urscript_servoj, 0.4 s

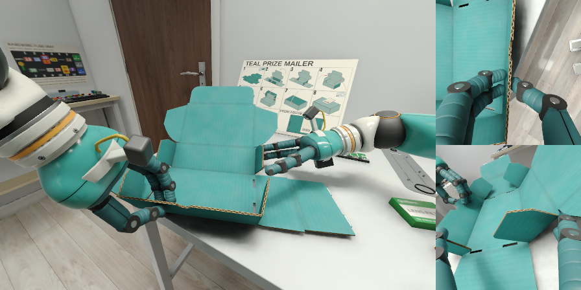R joints 41 49 -40 78 133 -57 22, 493 -120 63, 9 95 -31, 92 -19 -33, 126, tips 0 -88 139, 12 74 148, -12 70 148. L joints 57 58 -63 129 56 -63 66, 383 76 56, 28 -41 -87, -90 20 -38, 1, tips 0 8 146, 12 -10 147, -12 -11 147. Torso joints 485. Base. Head -3 27. Camera 200 -5 251, 89 -5 -45, -5 -100 0
servoj([0.7116, 0.8619, -0.7004, 1.3685, 2.3233, -1.0008, 0.3826]) # right
rq_move(0) # right
set_thumb([0.000, -0.088, 0.139]) # right
set_index([0.012, 0.074, 0.148]) # right
set_middle([-0.012, 0.070, 0.148]) # right
servoj([0.9989, 1.0090, -1.0915, 2.2464, 0.9768, -1.1055, 1.1590]) # left
rq_move(252) # left
set_thumb([0.000, 0.008, 0.146]) # left
set_index([0.012, -0.010, 0.147]) # left
set_middle([-0.012, -0.011, 0.147]) # left
set_torso([0.485])
set_base([0.000, 0.000, 0.0000])
set_head([-0.0517, 0.4713])

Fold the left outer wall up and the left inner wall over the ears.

servoj([0.8436, 0.8075, -0.7408, 1.1590, 2.3380, -1.1285, 0.4770]) # right
set_index([0.012, 0.073, 0.149]) # right
servoj([1.0262, 0.8557, -1.0989, 2.2016, 0.8637, -1.2291, 1.3502]) # left
rq_move(255) # left
set_thumb([0.000, -0.012, 0.136]) # left
set_index([0.012, 0.003, 0.141]) # left
set_middle([-0.012, 0.004, 0.141]) # left
